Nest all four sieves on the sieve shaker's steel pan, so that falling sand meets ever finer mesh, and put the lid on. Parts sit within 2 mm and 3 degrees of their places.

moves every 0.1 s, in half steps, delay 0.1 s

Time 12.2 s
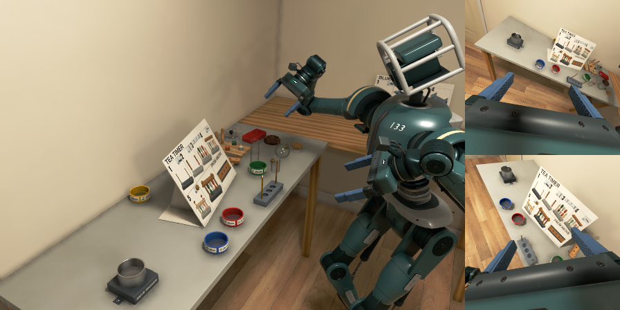C527 R541630596432570478444470577110e584647659 L567621449428554544540481590110e661642412

R489548504486534480500e508496508
R491548504488534481500e505496505
R492546506490532483500e505496503
R494544507491532486500e506500508
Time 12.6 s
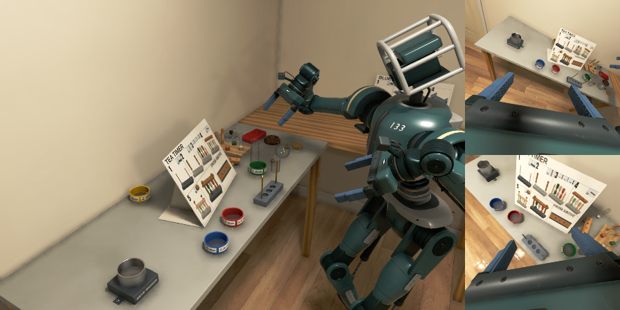C527 R538641597439578488463485592110e585646660 L567621449428554544540481590110e661642412

R494544509491530486500e507498506
R496540509491528488500e507496504
R498540508493528488500e505496505
R498538508494526490500e505498505
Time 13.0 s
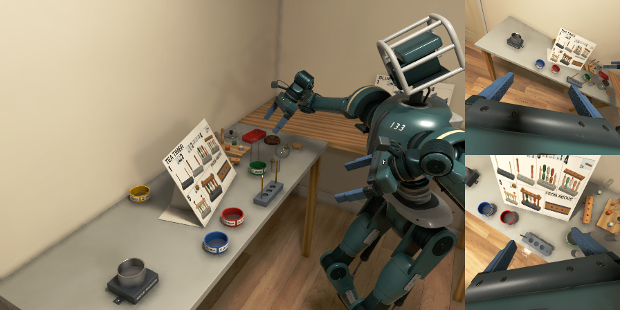C527 R537650599445584496484494599110e587646661 L567621449428554544540481589110e661642412

R500534510496524493500e505498503
R502530511496522493500e505498503
R500528508497520493500e503498503
R500528508497520493500e502498500
